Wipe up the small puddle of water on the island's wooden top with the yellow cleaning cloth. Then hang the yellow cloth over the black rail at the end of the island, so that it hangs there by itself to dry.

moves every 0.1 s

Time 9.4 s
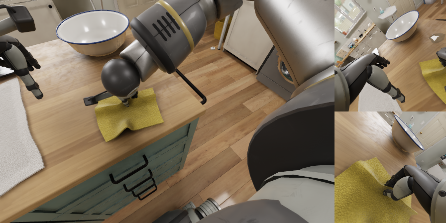C554 R465595329500600500465500594001t513527605i520539605m503542604r489539602l477540592e538517337 L431554309500600500553500415081t513510603i518411604m503410605r489410602l476412586e384528238

R499503514500502500500t502523492m501496499
R498502524500504500500i496489495
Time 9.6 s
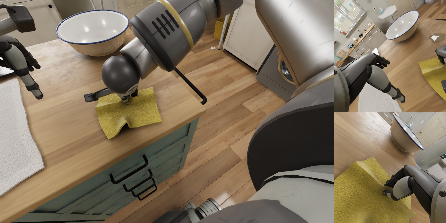C554 R464595332500600500467500594001t513527605i520540605m504542604r489539602l477540592e538516337 L431554309500600500553500415081t513510603i518411604m503410605r489410602l476412586e384528238

R497502532500506500500
R497503536500507500500
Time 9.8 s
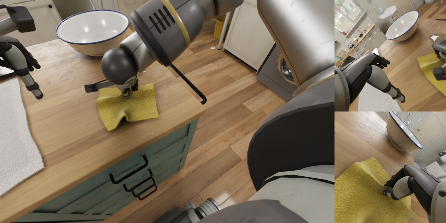C554 R464595339500600500472500596001t513527605i519540605m504541604r489539602l477540592e539516337 L431554309500600500553500415081t513510603i518411604m503410605r489410602l476412586e384528238

R497503536500507500500m500496498
R498503536500507500500
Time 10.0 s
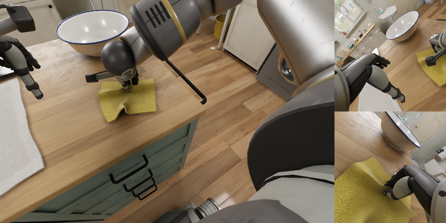C554 R463595346500600500476500597001t512527605i519540605m504541604r489539602l477540592e539516337 L431554309500600500553500415081t513510603i518411604m503410605r489410602l476412586e384528238

R497503537500507500500
R497503537500507500500
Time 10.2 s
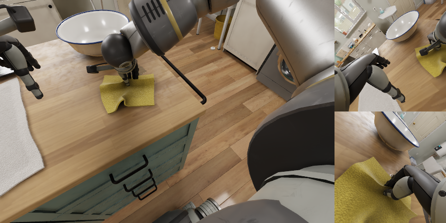C554 R462595354500600499481501598001t512527605i519539605m504541604r489539602l477540592e538516337 L431554309500600500553500415081t513510603i518411604m503410605r489410602l476412586e384528238

R497503536501507500500
R497503536501507500500
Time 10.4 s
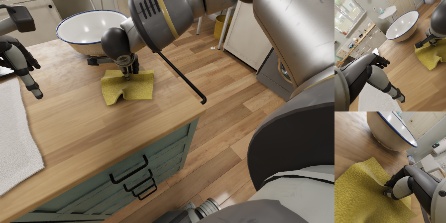C554 R461595361500600500486500599001t512527605i519539605m504541604r489539602l477540592e538518337 L431554309500600500553500415081t513510603i518411604m503410605r489410602l476412586e384528238

R497502536500506500500
R499503536500506500500
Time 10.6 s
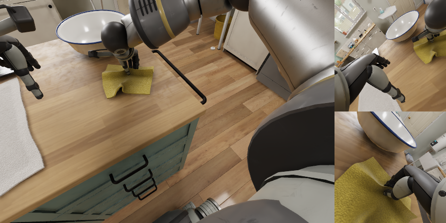C554 R461595367500600500490500599001t512527605i519539605m504541604r489539602l477540592e537521337 L431554309500600500553500415081t513510603i518411604m503410605r489410602l476412586e384528238

R502503536500505500500
R512502530
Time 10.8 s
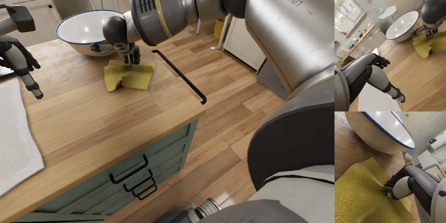C554 R461595376500600499494501600001t512527605i519539605m504541604r489539602l477540592e537524338 L431554309500600500553500415081t513510603i518411604m503410605r489410602l476412586e384528238

R522503523501501500500
R529502510501501500500
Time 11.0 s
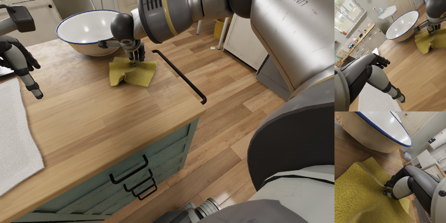C554 R467595380500600500494500600001t512527605i519539605m504541604r489539602l477540592e540524338 L431554309500600500553500415081t513510603i518411604m503410605r489410602l476412586e384528238

R530502494
R522503480
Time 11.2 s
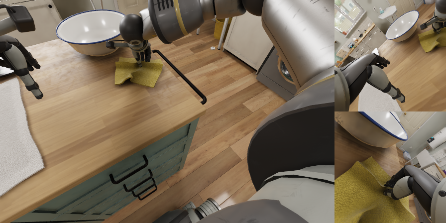C554 R472595377499600500495500600001t512527605i519540605m504542604r489539602l477540592e546523338 L431554309500600500553500415081t513510603i518411604m503410605r489410602l476412586e384528238

R509503472
R493503472
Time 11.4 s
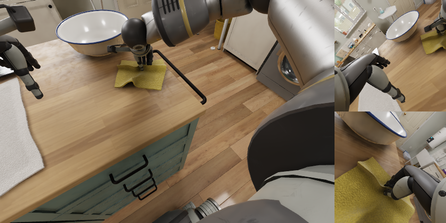C554 R473595372499600501495499600000t512528605i519540605m504542604r489539602l477540592e548522338 L431554309500600500553500415081t513510603i518411604m503410605r489410602l476412586e384528238

R480503479
R472503493
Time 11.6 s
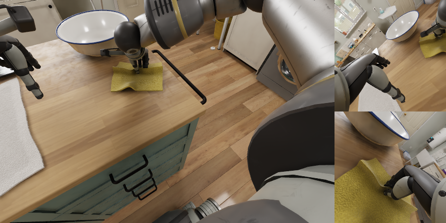C554 R468595368500600500495500600000t511527605i519540605m504542604r489539602l477540592e545522338 L431554309500600500553500415081t513510603i518411604m503410605r489410602l476412586e384528238

R471502507
R480502520
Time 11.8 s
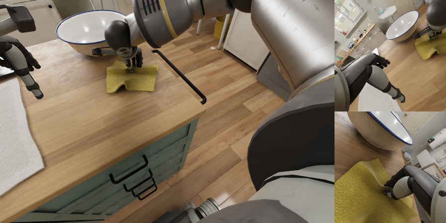C554 R464595370500600500495500600000t511527605i519539605m504542604r489539602l477540592e539522338 L431554309500600500553500415081t513510603i518411604m503410605r489410602l476412586e384528238

R493503529
R510502527
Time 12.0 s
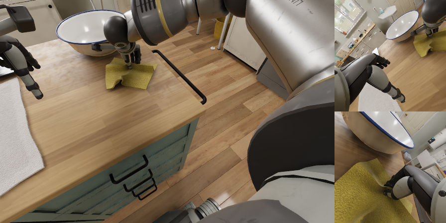C554 R462595377500600500495500600000t512527605i519539605m504541604r489539602l477540592e537524338 L431554309500600500553500415081t513510603i518411604m503410605r489410602l476412586e384528238

R524503520
R530502505
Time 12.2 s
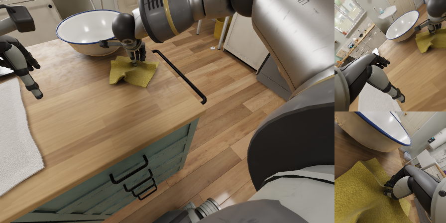C554 R466595380500600500495500600000t512527605i519539605m504541604r489539602l477540592e540524338 L431554309500600500553500415081t513510603i518411604m503410605r489410602l476412586e384528238

R529502490
R518503477
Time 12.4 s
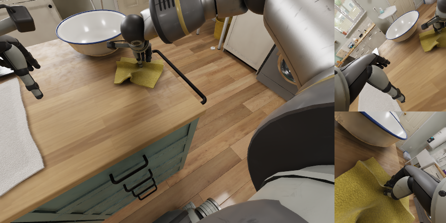C554 R473595377499600500495500600000t512528605i519540605m504542604r489539602l477540592e546523338 L431554309500600500553500415081t513510603i518411604m503410605r489410602l476412586e384528238

R505503470
R488502473
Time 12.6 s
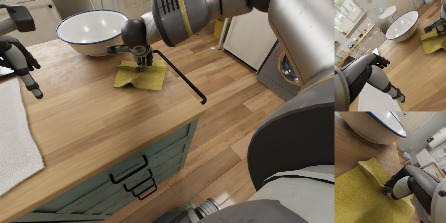C554 R473595371500600501495499600000t512528605i519540605m504542604r489539602l477540592e548522338 L431554309500600500553500415081t513510603i518411604m503410605r489410602l476412586e384528238

R476503482
R471503497
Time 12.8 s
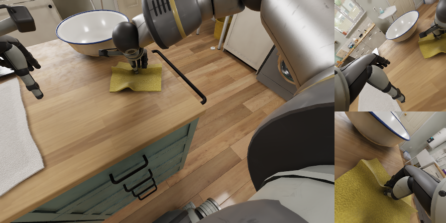C554 R469595368500600501495499600000t511528605i519540605m504542604r489539602l477540592e544521338 L431554309500600500553500415081t513510603i518411604m503410605r489410602l476412586e384528238

R472502512
R483503523
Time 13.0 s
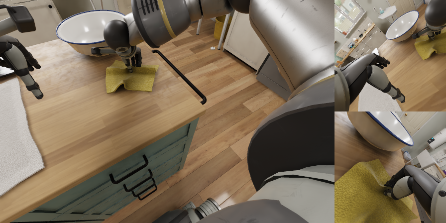C554 R462595372500600500495500600000t511527605i519539605m504541604r489539602l477540592e538522338 L431554309500600500553500415081t513510603i518411604m503410605r489410602l476412586e384528238

R497503527
R506503523
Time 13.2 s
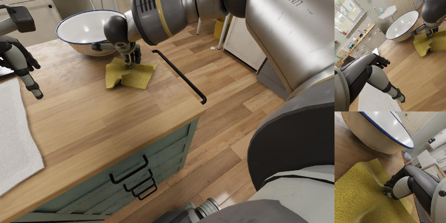C554 R462595377500600500495500600000t512527605i519539605m504541604r489539602l477540592e537524338 L431554309500600500553500415081t513510603i518411604m503410605r489410602l476412586e384528238

R508503516
R506503509
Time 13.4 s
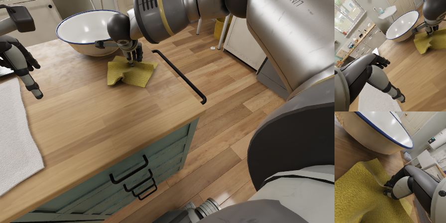C554 R463595379500600500494500600000t512527605i519539605m504541604r489539602l477540592e538524338 L431554309500600500553500415081t513510603i518411604m503410605r489410602l476412586e384528238

hold
hold
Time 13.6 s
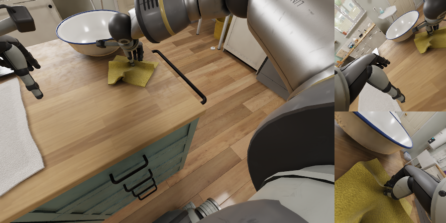C554 R464595380500600500495500600000t512527605i519539605m504541604r489539602l477540592e538524338 L431554309500600500553500415081t513510603i518411604m503410605r489410602l476412586e384528238

hold
R504501500500502500500e504506501
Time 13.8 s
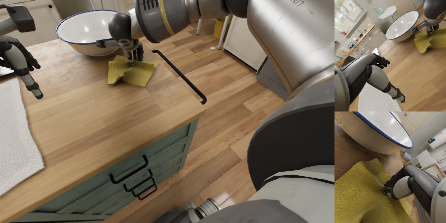C554 R464595380500600500495500600000t512527605i519540605m504541604r489539602l477540592e538524338 L431554309500600500553500415081t513510603i518411604m503410605r489410602l476412586e384528238

R508498498500506499500
R514494496500511499500
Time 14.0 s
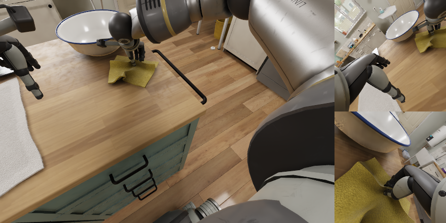C554 R466595379500600500501500600000t511528605i519540605m504542604r489539602l477540592e539525338 L431554309500600500553500415081t513510603i518411604m503410605r489410602l476412586e384528237

R519489494500514500500
R523488493500516500500
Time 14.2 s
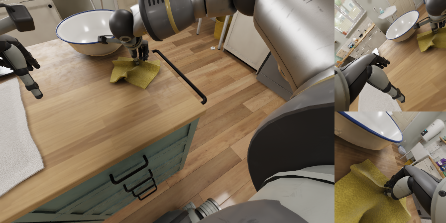C554 R470592378500600500512500599000t511528605i519539605m504542604r489539602l477540592e541523338 L431553309500600500553500415081t513510603i518411604m503410605r489410602l476412586e384528238

R525490494500518500500e512496499
R526491495500519500500e513498499
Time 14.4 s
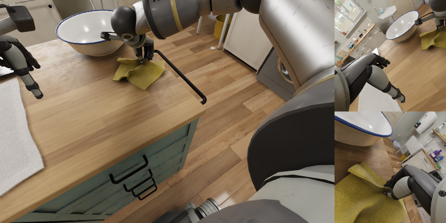C554 R476590377500600500525500597000t511528605i519539605m504542605r489539602l477540592e544522338 L431554309500600500553500415081t513510603i518411604m503410605r489410602l476412586e384528238

R528493496500518499500e514497499
R530495497500518499500e515497499
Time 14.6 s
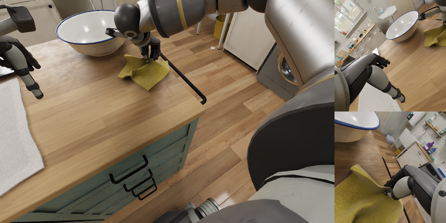C554 R482588376500600500538499592000t510528605i519539605m504542605r489539602l477540592e547522338 L431554309500600500553500415081t513510603i518411604m503410605r489410602l476412586e384528238

R531498499499518500500
R532500502500518500500e513493498
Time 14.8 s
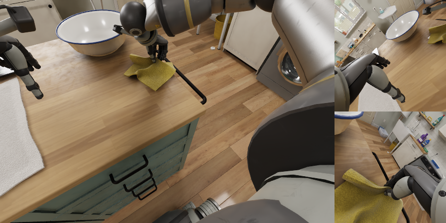C554 R489588376500600500550500586000t510528605i519539605m504542605r489539602l477540592e550521337 L431554309500600500553500415081t513510603i518411604m503410605r489410602l476412586e384528238

R533503504500517500500e512492498
R534506509500511500500e518498498
